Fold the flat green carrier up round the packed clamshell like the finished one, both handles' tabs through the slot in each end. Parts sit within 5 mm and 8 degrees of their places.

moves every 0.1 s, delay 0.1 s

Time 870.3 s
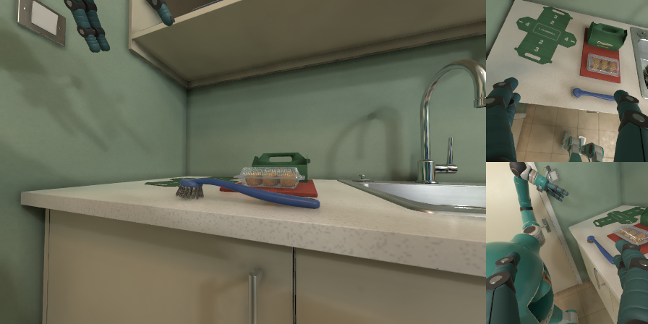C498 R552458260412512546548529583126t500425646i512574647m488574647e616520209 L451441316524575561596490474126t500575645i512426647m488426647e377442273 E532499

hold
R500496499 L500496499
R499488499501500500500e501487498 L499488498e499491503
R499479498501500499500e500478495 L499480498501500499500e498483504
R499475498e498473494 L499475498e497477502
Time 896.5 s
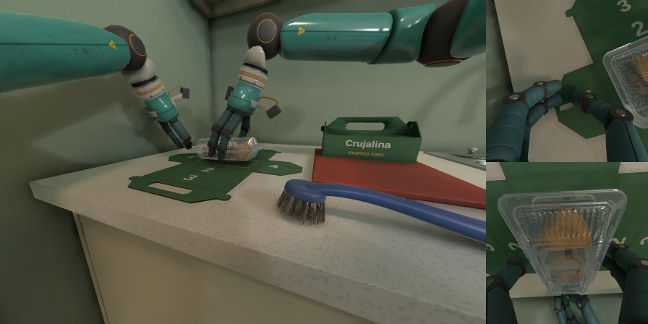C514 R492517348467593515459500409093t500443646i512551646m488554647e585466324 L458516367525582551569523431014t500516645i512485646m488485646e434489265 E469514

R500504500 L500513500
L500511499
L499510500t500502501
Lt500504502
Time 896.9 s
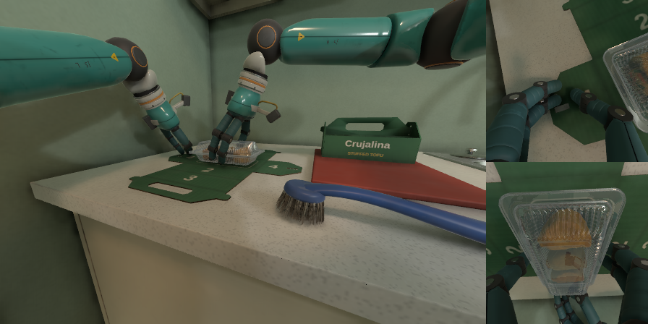C514 R492519348467593515459500409093t500443646i512551646m488554647e585467325 L458519367525582552569523431011t500513644i512485646m488485646e434491265 E469514

hold
Lt500505503
Lt500506503
Lt500507503
R499499502
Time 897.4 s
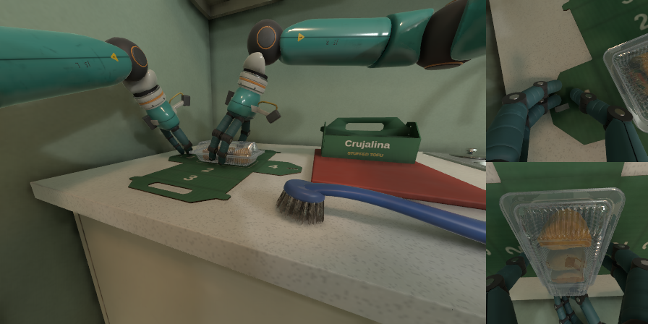C514 R492519348467593515459500409093t500443646i512551646m488554647e584467325 L458519367525582552569523431011t500513644i512485646m488485646e434491265 E469514

R499499503 Lt500508504m500500501
Lt500509504
hold
Lt500510504
hold
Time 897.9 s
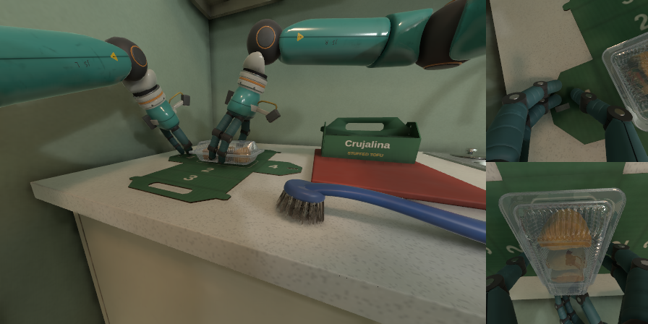C514 R492519349467593515459500409093t500443646i512551646m488554647e584467325 L458518367525582552569523431012t500514645i512485646m488485647e434491265 E469514

Rt500504501i500499501m500497500 Lt500510504
Rt500498502i500505502m500503501 Lt500511504
Rt500492502i500512502m500507502 Lm500500499
Rt500486500i500515500m500516500 Lt500511504
Rt500488499i500516499m500512500 Lt500512504
Ri500512498m500508499
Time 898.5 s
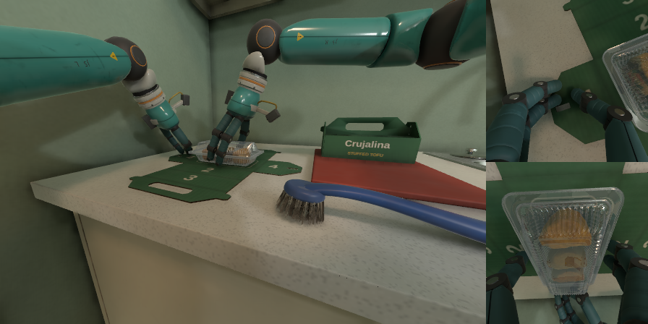C514 R492519349467593515459500409111t500435647i512562648m488563648e584467325 L458518367525581552569523431012t500514645i512485646m488485646e434491265 E469514

Rt500496499m500506499
Rt500496499 Lt500513503
hold
R501497500t500510500i500491500m500491500 L500511500
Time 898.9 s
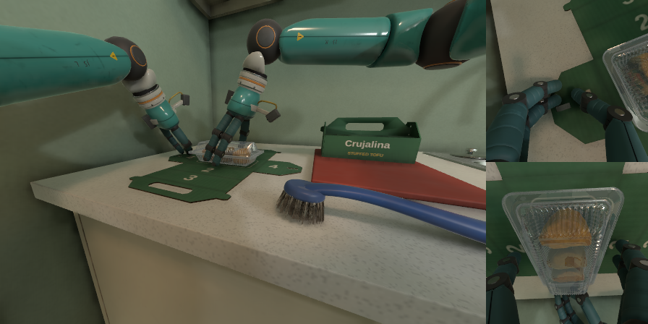C514 R492519349467593515459500409126t500426646i512573647m488573647e584467325 L458518367525581552569523431013t500515645i512485646m488485646e434491265 E469514

R504490499t500513500i500488500m500488500 Lt500513504
R507480499t500511500i500488500m500489500 L500512500
R512470500500500499500t500504500i500501500m500501500 Lt500514504
R514470509498500496500t500505501i500495501m500495501
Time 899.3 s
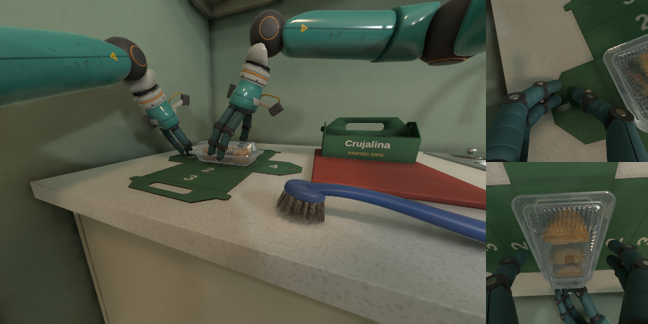C514 R494514348467593515459500409108t500437646i512562647m488562647e586465324 L458518367525581552569523431013t500515645i512485646m488485646e434491265 E469514

R515478524497500493500t500497500i500497500m500497500 L500513500
R514489535496500490500t500505499i500490499m500490499e483494506
R513496540495500489500t500509499i500490499m500491499e477495508 Lt500514505
R512500542495500489500t500510499i500489499m500490499 L499513500
